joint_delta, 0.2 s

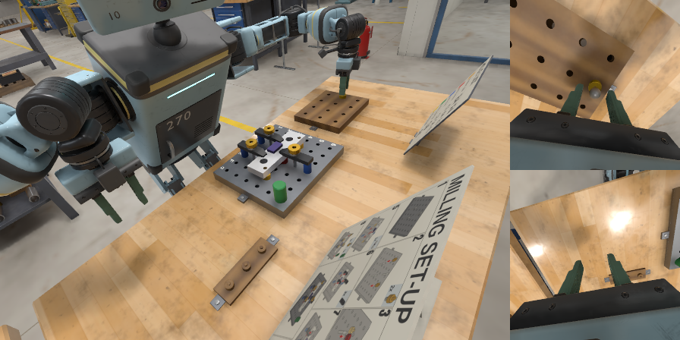R joints 124 72 -69 126 -73 110 -123, 379 -337 173, 0 0 -100, 0 100 0, 45. L joints 129 90 -96 113 -88 94 -141, 394 489 60, -1 -1 -100, -27 96 0, 44. Torso joints 368. Base. Camera 812 -376 508, -58 49 -65, 73 66 -15

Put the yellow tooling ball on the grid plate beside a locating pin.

L481502491503489474500500
